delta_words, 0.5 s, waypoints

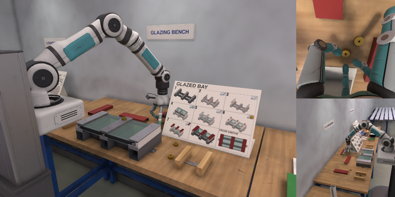R 74 478 1148, -1 100 0, 99 1 12, 38, tips 0 -27 132, 113 -37 129, 16 22 132, -16 22 132, -112 -37 129. Base. Camera 512, -1 30 96, 100 2 0

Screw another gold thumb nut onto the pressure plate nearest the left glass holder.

R right 2 down 32 near 1 tipaway 0 open 1t500499500i500500500m500500500r500500500l500500500
